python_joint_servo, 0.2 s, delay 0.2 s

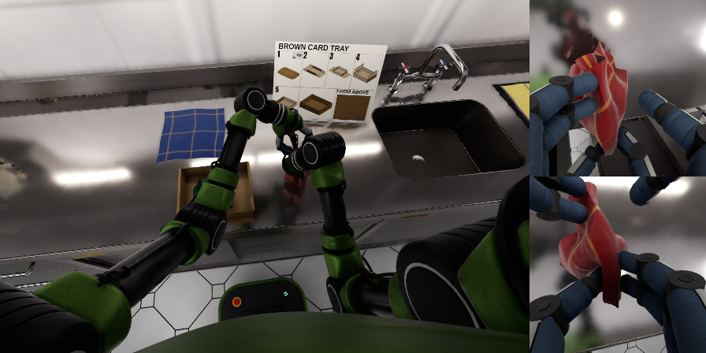R joints -7 -3 132 19 -105 92, 482 -190 157, 42 -32 -85, 1 -94 35, 0, tips 0 -11 147, 12 7 148, -12 6 148. L joints -28 31 79 55 -83 126, 548 -185 161, -14 -34 -93, 0 -94 34, 34, tips 0 26 145, 12 -25 146, -12 -25 146. Torso joints 725. Base. Camera 99 -11 813, 48 -7 -88, -15 -99 0
right.servo_j([-0.119, -0.061, 2.299, 0.335, -1.832, 1.613])
right.gripper.move(0.000)
right.move_thumb(0.000, -0.011, 0.147)
right.move_index(0.012, 0.007, 0.148)
right.move_middle(-0.012, 0.006, 0.148)
left.servo_j([-0.488, 0.545, 1.372, 0.957, -1.441, 2.203])
left.gripper.move(0.034)
left.move_thumb(0.000, 0.026, 0.145)
left.move_index(0.012, -0.025, 0.146)
left.move_middle(-0.012, -0.025, 0.146)
torso.move(0.725)
base.move(0.000, 0.000, 0.000)

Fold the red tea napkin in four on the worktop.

right.move_thumb(0.000, 0.004, 0.140)
right.move_index(0.012, -0.004, 0.143)
right.move_middle(-0.012, -0.006, 0.142)
left.servo_j([-0.471, 0.590, 1.313, 0.974, -1.469, 2.241])
left.gripper.move(0.035)
left.move_thumb(0.000, 0.027, 0.145)
left.move_middle(-0.012, -0.025, 0.147)
